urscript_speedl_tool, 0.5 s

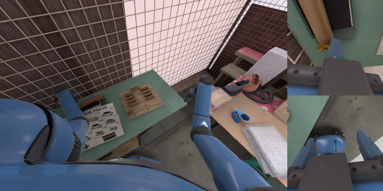R 369 677 439, 0 100 0, 97 0 -24, 94. L -556 769 454, -4 100 5, 11 6 -99, 0. Base. Camera 879, 0 81 59, 100 0 0

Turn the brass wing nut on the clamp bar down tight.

speedl(in_tool([0.000, 0.000, 0.000, 0.00, 0.00, 0.00]), a=5) # right
rq_move(0) # right
speedl(in_tool([-0.083, -0.051, 0.007, 0.01, 0.00, -0.54]), a=5) # left
rq_move(255) # left
set_base([0.000, 0.000, 0.002])
